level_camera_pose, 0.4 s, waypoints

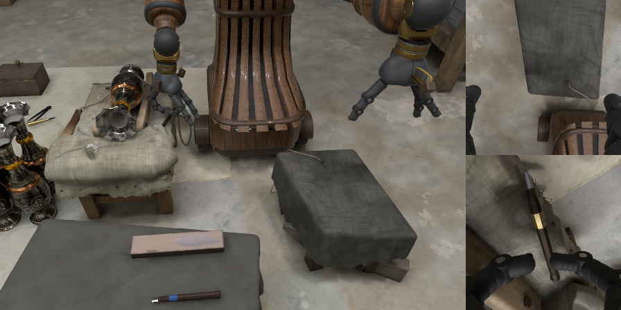R -215 661 899, -11 98 -15, 92 5 -38, 13, tips 0 -17 128, 23 100 131, 0 14 129, -23 100 131. L 350 460 631, 0 100 0, -100 0 -8, 126, tips 0 76 145, 23 -102 130, 0 -74 147, -23 -102 130. Camera 684, 0 68 73, 100 0 0
R446665475489598485592505462013t500500500i500500500m500500500r500500500 L587615408500600500400500492126t500500500i500500500m500500500r500500500

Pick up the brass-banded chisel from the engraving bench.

R447668474497599489592498461015t500499501i500503498m500502502r500503498 Li500499499r500499499
